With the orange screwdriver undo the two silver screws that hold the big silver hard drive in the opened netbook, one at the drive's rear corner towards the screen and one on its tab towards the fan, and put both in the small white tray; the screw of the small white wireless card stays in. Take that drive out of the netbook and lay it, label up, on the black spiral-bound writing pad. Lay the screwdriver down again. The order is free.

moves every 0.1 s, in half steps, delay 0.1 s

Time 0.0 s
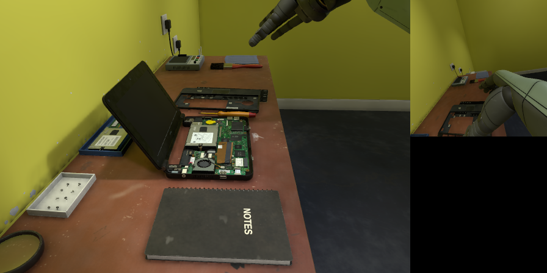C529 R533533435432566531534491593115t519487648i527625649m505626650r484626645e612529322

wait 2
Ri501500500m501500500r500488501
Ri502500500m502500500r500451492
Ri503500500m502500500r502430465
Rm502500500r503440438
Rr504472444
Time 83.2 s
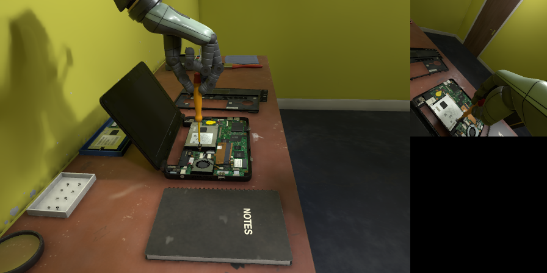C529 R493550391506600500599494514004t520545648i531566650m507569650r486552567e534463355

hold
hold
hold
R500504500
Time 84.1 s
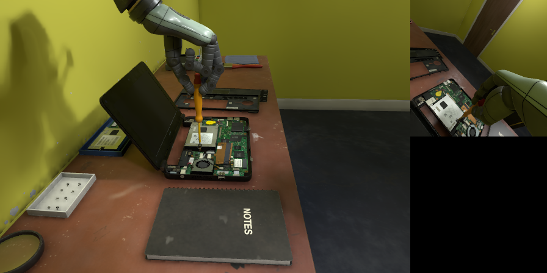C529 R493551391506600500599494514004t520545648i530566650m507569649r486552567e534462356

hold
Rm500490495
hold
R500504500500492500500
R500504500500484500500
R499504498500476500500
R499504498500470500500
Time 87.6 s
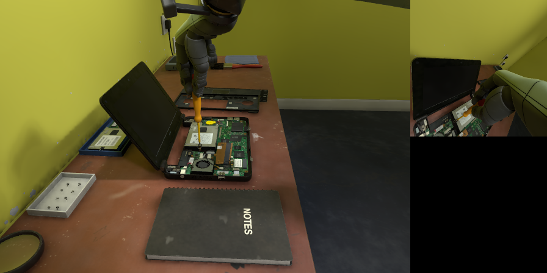C529 R493551390498600507454493589003t520545648i531566650m507569649r486552567e594496334

R504506499500448500500
R502506499500450500500
R504506501498452501500t499515495m500490496
R504504501498452501500
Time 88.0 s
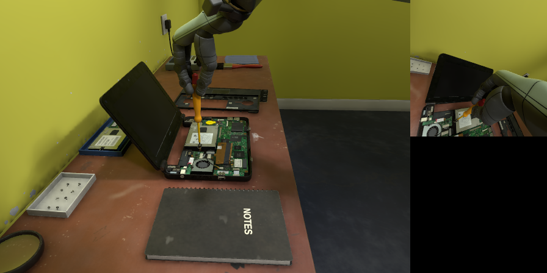C529 R494551390496600506425493565003t520545648i531566650m507569649r486552567e599497333

R504504501500452500500
R502506501500450500500
R502504501498450501500
R502504501498450501500
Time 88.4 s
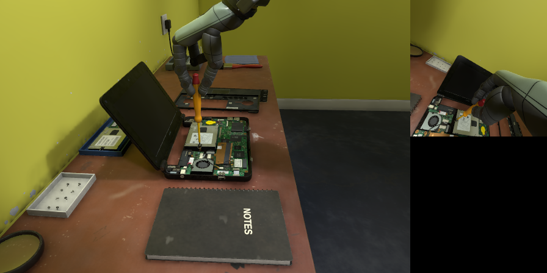C529 R494551390494600504406493534004t520545648i531566650m507569649r486552567e599497334

R502504501500448500500
R502504501499448498500
R501504502498450499500
R501504502498450499500
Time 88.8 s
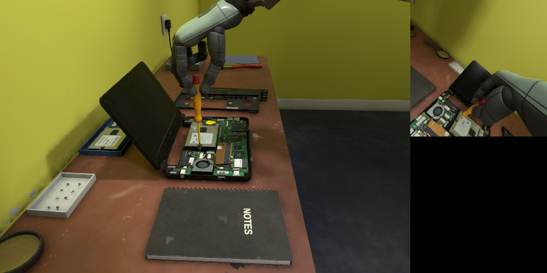C529 R494551390493600502400493496004t520545648i531566650m507569649r486552567e594496340

R503504503498448501500
R503504503500448500500
R501504502499448498500
R501504502499450498500
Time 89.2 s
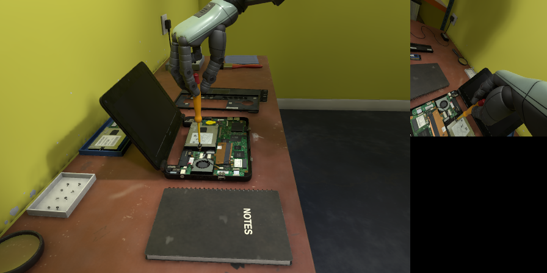C529 R495551391492600499409493459004t520545648i531566650m507569649r486552567e586493349

R501504504498450499500
R501504502498448499500
R501504502499448498500
R501504502499450498500
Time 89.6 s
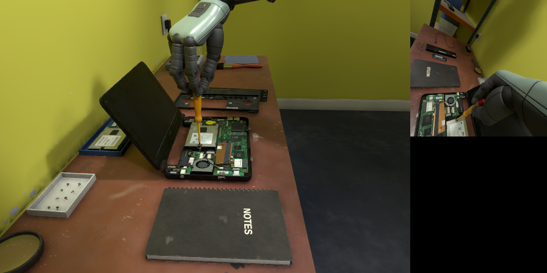C529 R495551391494600496431493428004t520545648i531566650m507569649r486552567e577488359

R498504501499450498500
R498504501499448498500
R501504502499448498500
R501504502499450498500
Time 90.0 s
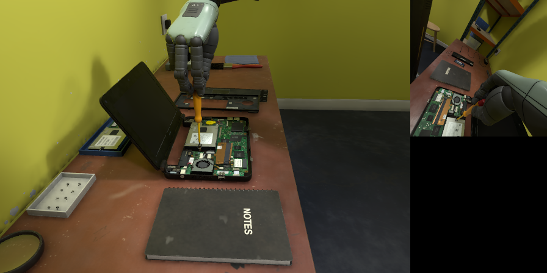C529 R494551391496600494463493407004t520545648i531566650m507569649r486552567e565480367

R499504502501450498500
R498504501502448499500
R500504500500450500500
R500504500499458498500
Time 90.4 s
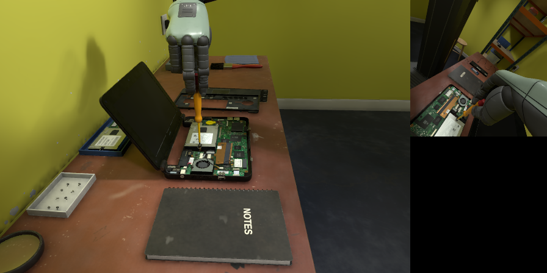C529 R494551392498600494500494400004t520545648i531566650m507569649r486552567e553470374

R500504500501468498500
R500504500501482498500
hold
R502504499500498500500
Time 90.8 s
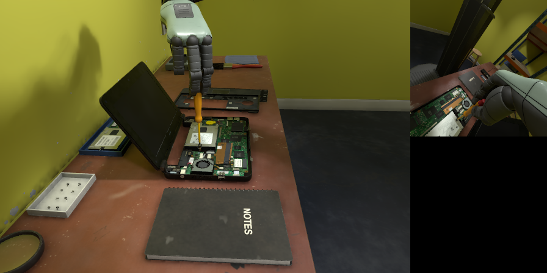C529 R494551392500600493524493403004t520545648i531566650m507569649r486552567e544461377

hold
hold
R500500500
R500494500
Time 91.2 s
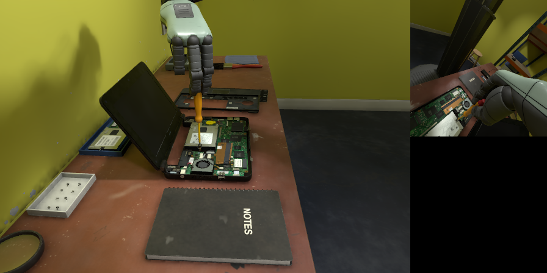C529 R494551392500600493524493403004t520545648i531566650m507569649r486552567e544460377

R500494500502504499500t499514495m500491496
R502494499502512499500t498510497i499495498m500492497
R502494499500524500500
R502496499500534500500t499511496m500492496
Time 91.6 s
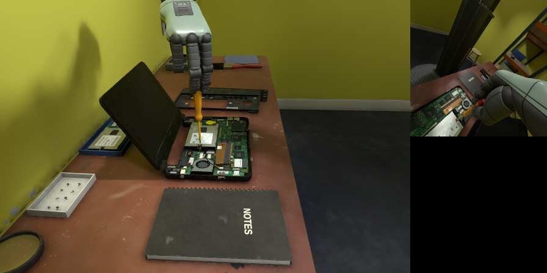C529 R494549392500600494520494402004t519545648i531566650m508569650r486552567e547464375

R504498499500544500500
R504500499498552501500t500514496i498494498m500491496
R502500499498556501500t500515495i498493497m500490495
R502500499500558500500t500516494
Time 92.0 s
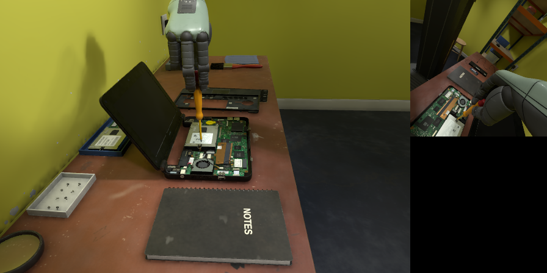C529 R494549392499600494488494401004t519544648i531565649m508569650r486552567e557474372

R503500497501558502500
R503500497501556502500
R503502497501556502500
R502502499499558502500
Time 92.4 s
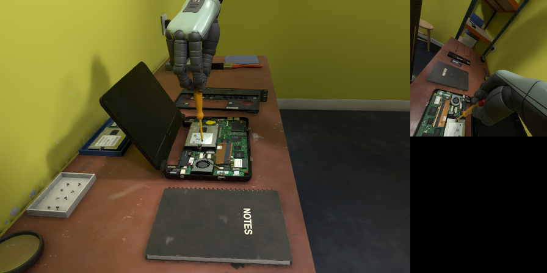C529 R495549391496600495447494415004t519545648i531565649m508569650r486552567e571484364

R502502499498558501500
R501500498500556500500
R501500496502556501500
R501502496501556502500
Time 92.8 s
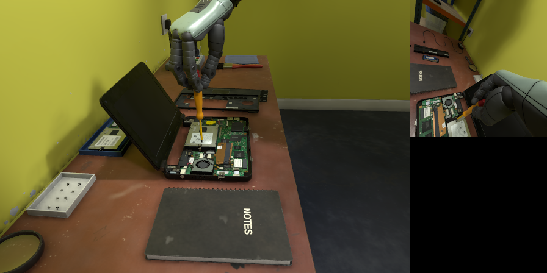C529 R495549391494600496416493447004t519545648i531565649m508569650r486552567e582491353

R501502498500556500500
R501500498502556499500
R499500496502558501500
R499502496501558502500
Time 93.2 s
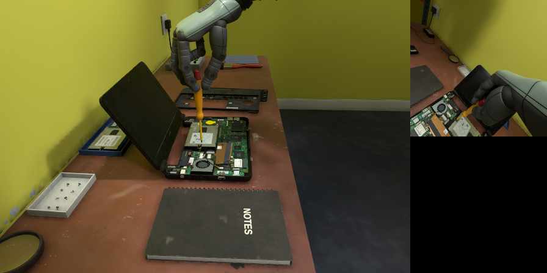C529 R495549391493600499401493487004t519545648i531565649m508569650r486552567e592495342

R499502496502554501500t501516494
R499500498502550499500
R499500498502548499500
R499502498502548499500
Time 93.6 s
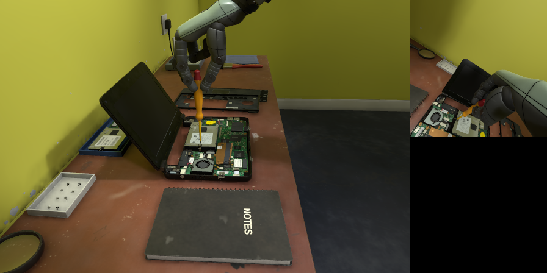C529 R495549390493600502404493528004t519545648i531565649m508569650r486552567e599497335

R497502497502548499500
R497500497500548500500
R498500499500548500500
R498500499502548499500
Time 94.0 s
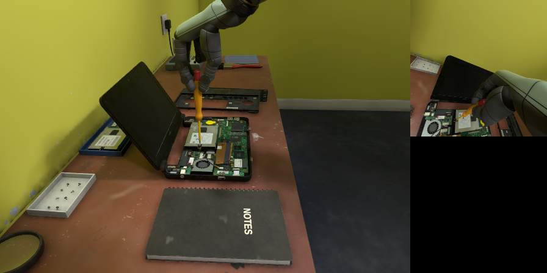C529 R495549390494600504421493561004t519545648i531565649m508569650r486552567e601497332

R498502499502550499500
R498502499500554500500
R496500499500556500500
R498500499499556498500
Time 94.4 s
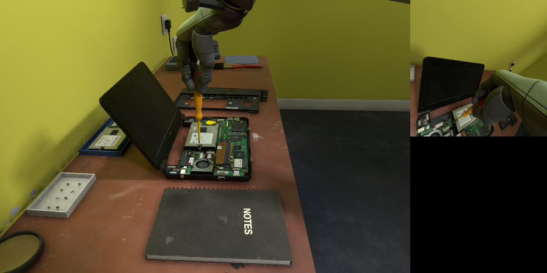C529 R494549390496600507451492587004t519545648i531565649m508569650r486552567e597497333

R496500499499558498500
R496500499499558498500
R496500501499556498500t502516495
R496500501498556499500
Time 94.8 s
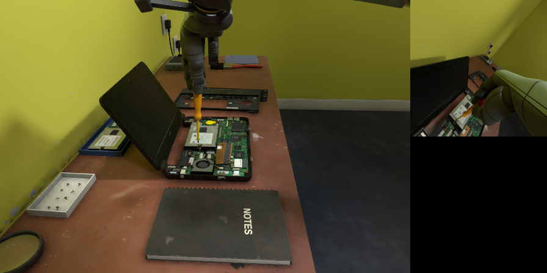C529 R494549390499600508492492599004t519545648i531565649m508569650r486552567e585495335

R496500501498558499500
R498500501499558498500
R498500501499558498500
R496500501498558499500
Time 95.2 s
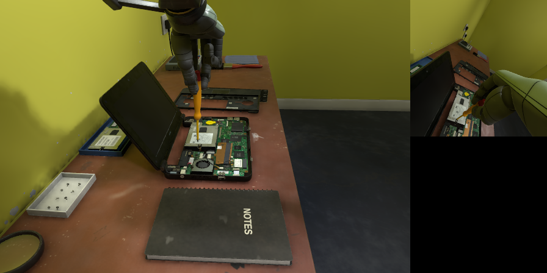C529 R493549390502600508535492593004t520545648i531565649m508569650r486552567e570490337

R496498501498558499500
R499498502498556499500
R499500502498556499500
R499500502498558499500
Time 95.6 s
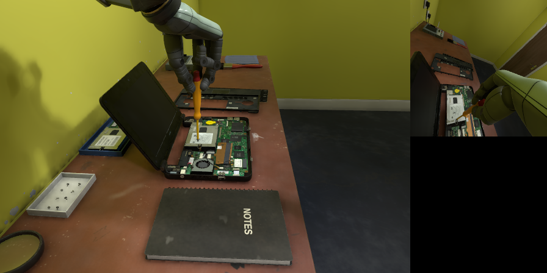C529 R493549390505600506571492570004t520545648i531565649m508569650r486552567e554482342

R499498502498558499500
R501498504498552501500
R501500502498546501500m499489494
R501502502498536501500
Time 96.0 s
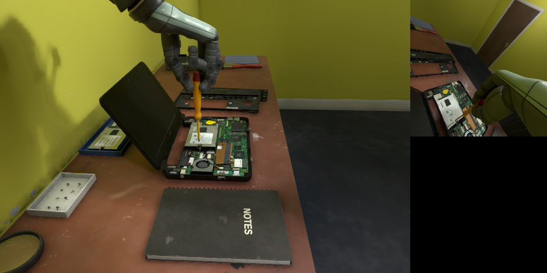C529 R493549391507600503594493534004t520545648i531566649m508569650r486552567e541470350

R501502502498524501500
R501504502498512501500
Rt501513496i498494498m500490496
Rt501510497i499495499m501492497
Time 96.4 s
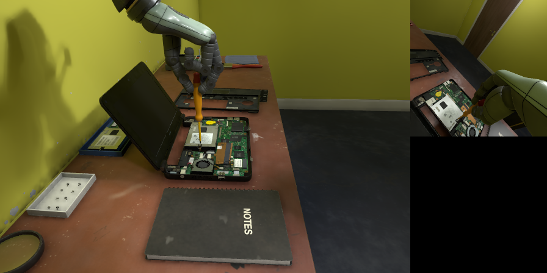C529 R493550391507600501599493514003t520545648i531566649m507569649r486552567e534463355

R499498498500500500500
Rm500492496
R500500500i498495498
hold
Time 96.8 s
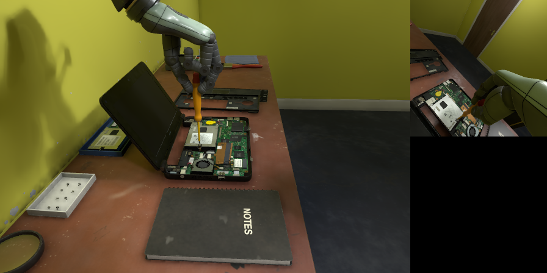C529 R493550391507600501599493514004t520544648i531566650m508569650r486552567e534462355

R502500499500506500500
R501500498500514500500
R501500498500516500500
Rt500512496
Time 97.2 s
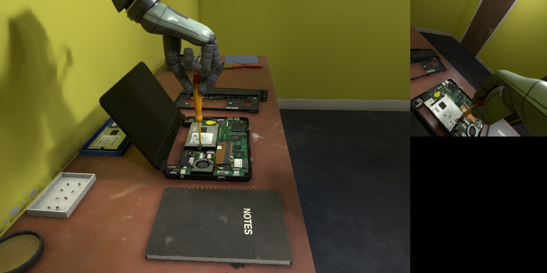C529 R493550390507600501599493509004t520544648i531566650m507569649r486552567e533460356

Rt500511496
hold
hold
hold
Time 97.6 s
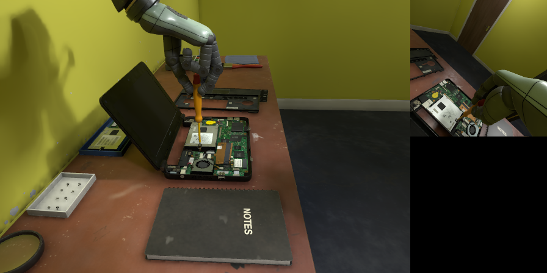C529 R493550390507600501600493505004t520544648i531566650m507569649r486552567e531459357

R499500502
R499500504
R501500504
hold
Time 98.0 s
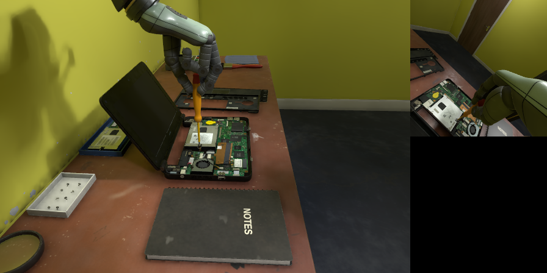C529 R493550391507600501600493505004t520544648i531566650m507569649r486552567e531458357

hold
R500500500
hold
hold
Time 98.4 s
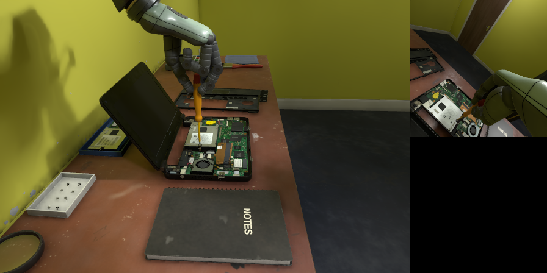C529 R493550391507600501600493506004t520544648i531566650m507569649r486552567e531458357

hold
hold
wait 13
R502498499
hold
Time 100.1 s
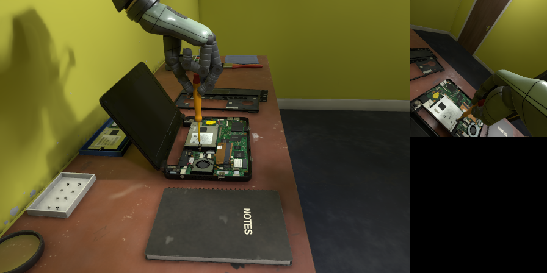C529 R493550391507600501600493506004t520544648i531566650m507569649r486552567e531458357

hold
hold
hold
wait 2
R500500500
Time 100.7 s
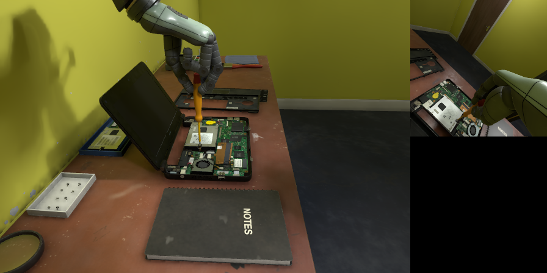C529 R493550391507600501600493506004t520544648i531566650m507569649r486552567e531459357

hold
hold
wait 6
Rt499511497
hold
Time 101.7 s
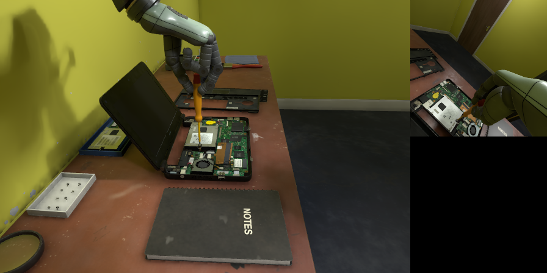C529 R493550391507600501600493506004t520544648i531566650m507569649r486552567e531458357

hold
hold
hold
R499500498
R498500499
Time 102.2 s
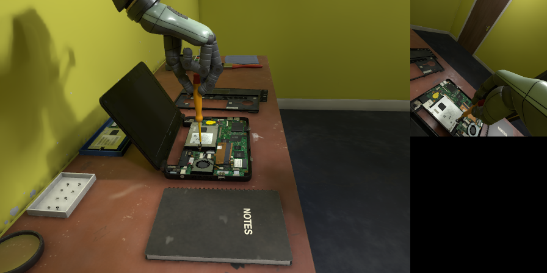C529 R493550391507600501600493506004t520544648i530566650m507569649r486552567e531458357

hold
hold
hold
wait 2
R500502500
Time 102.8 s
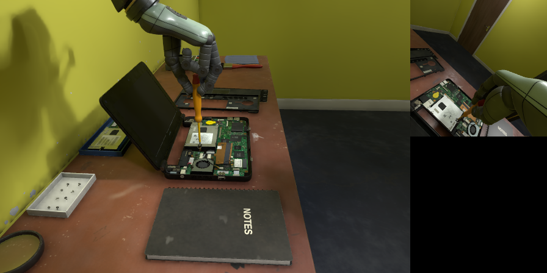C529 R493550391507600501600493506004t520544648i530566650m507569649r486552567e530457357

R500506500
hold
Rt500513495i499494497
Rt500515495i498493497m500491496
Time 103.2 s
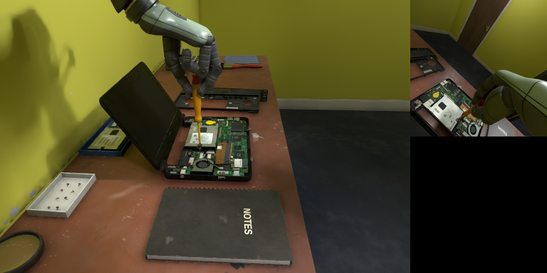C529 R493551391507600501600493506004t520544648i531565650m507569649r486552567e529455358

Rt500517494m500490496
hold
Ri498492497m500491496
hold
R500500500
R500496500
Rt500513496i499494498
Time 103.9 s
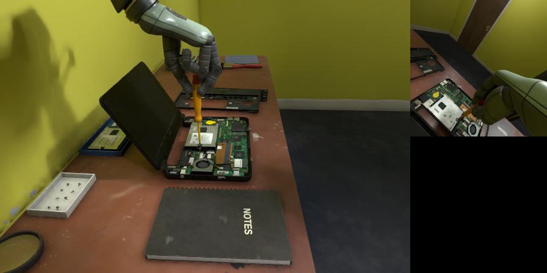C529 R493550391507600500600493505004t519545648i530566649m507569650r486552567e529456358

Rt500510496i499495498m500492496
hold
hold
R498504501t500511497
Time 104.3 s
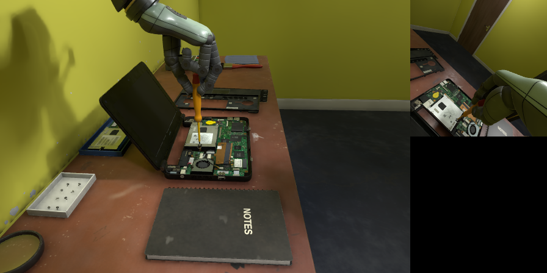C529 R493550391507600501600493506004t519544648i531565649m507569649r486552567e530457357

R500506500
Rt500512497
Rm501493497
R502504499t500513495i498494498m500492496
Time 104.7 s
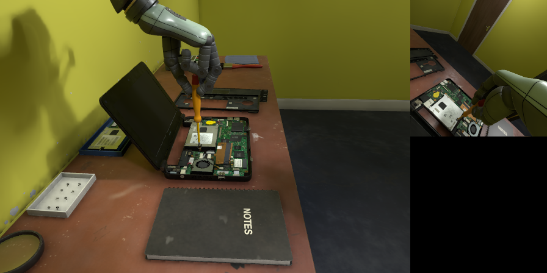C529 R492551391507600501600493506004t519544648i531565649m507569649r486552567e529455358

Rt501515495i498493498m500490496
Rt501516494i498492497m500490496
Rm500489495
Rm500490496
